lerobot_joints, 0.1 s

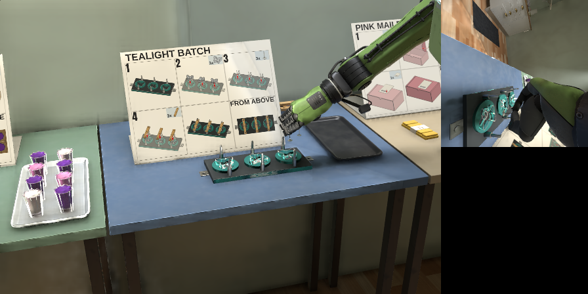R joints -43 60 96 8 -3, 346 -437 87, 57 -34 -75, 57 82 5, 0, tips 17 38 107, 19 51 108, 7 43 73, -10 40 65. Torso joints 832. Base. Camera 340 800 648, 13 -89 -44, -99 -13 -3
{"j1.pos": -43.0, "j2.pos": 60.4, "j3.pos": 96.4, "j4.pos": 8.4, "j5.pos": -2.5, "grip.pos": 0, "thumb_x.pos": 17.1, "thumb_y.pos": 38.4, "thumb_z.pos": 106.8, "index_x.pos": 19.1, "index_y.pos": 51.2, "index_z.pos": 108.0, "middle_x.pos": 6.7, "middle_y.pos": 43.3, "middle_z.pos": 72.8, "ring_x.pos": -9.7, "ring_y.pos": 40.3, "ring_z.pos": 64.7, "t1.pos": 832.0, "forward.pos": 0.0, "left.pos": 0.0, "turn_left.pos": 0.0}

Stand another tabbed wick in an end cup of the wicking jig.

{"j1.pos": -40.0, "j2.pos": 55.0, "j3.pos": 93.6, "j4.pos": 7.4, "j5.pos": -3.1, "grip.pos": 0, "thumb_x.pos": 17.3, "thumb_y.pos": 38.5, "thumb_z.pos": 106.0, "index_x.pos": 19.9, "index_y.pos": 49.4, "index_z.pos": 107.7, "middle_x.pos": 6.6, "middle_y.pos": 43.3, "middle_z.pos": 72.7, "ring_x.pos": -9.7, "ring_y.pos": 40.3, "ring_z.pos": 65.2, "t1.pos": 832.0, "forward.pos": 0.0, "left.pos": 0.0, "turn_left.pos": 0.0}
